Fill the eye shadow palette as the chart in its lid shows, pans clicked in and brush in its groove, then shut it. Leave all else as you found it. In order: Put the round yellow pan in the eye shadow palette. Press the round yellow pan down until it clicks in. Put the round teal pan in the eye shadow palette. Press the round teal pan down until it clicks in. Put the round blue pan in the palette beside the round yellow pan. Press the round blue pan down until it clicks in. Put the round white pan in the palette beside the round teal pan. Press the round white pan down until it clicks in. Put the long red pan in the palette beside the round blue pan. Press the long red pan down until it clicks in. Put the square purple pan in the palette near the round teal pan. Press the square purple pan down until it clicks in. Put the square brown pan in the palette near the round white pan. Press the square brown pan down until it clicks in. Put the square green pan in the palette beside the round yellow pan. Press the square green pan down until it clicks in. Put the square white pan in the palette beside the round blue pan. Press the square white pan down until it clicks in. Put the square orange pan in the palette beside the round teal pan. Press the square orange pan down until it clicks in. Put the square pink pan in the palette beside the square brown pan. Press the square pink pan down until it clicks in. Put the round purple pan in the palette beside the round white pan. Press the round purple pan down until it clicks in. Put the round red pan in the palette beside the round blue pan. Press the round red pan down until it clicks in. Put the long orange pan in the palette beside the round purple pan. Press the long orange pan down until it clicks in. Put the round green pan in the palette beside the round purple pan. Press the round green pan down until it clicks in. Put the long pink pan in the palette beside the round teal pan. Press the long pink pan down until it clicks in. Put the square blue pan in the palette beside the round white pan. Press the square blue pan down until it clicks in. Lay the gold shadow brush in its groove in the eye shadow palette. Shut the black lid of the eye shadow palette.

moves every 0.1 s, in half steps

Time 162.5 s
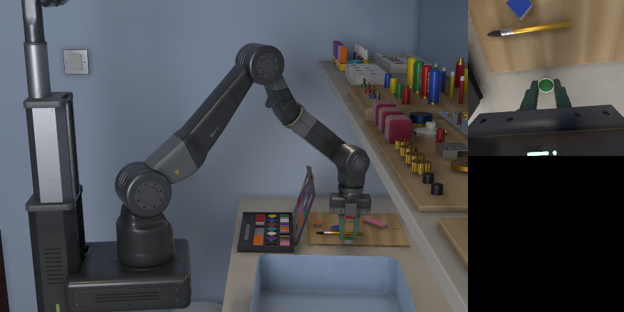C515 R577675680499600506599502488026e515549670

R446498418511498502500
R434496427508498500500
R419492443506498499500
R411488459503498497500
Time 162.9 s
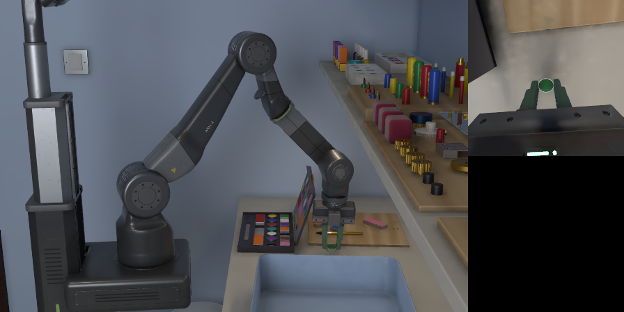C515 R561674666499599512599502489026e510540660

R403484479
R401482498497500497500
R404484518495500497500
R408486535493498497500
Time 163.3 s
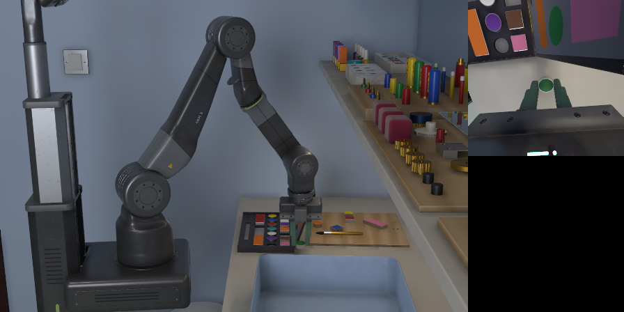C515 R540671667502600510599499490026e497531660

R417488552492498500500
R429492565492498500500
R445502572490498502500
R460510569491498504500
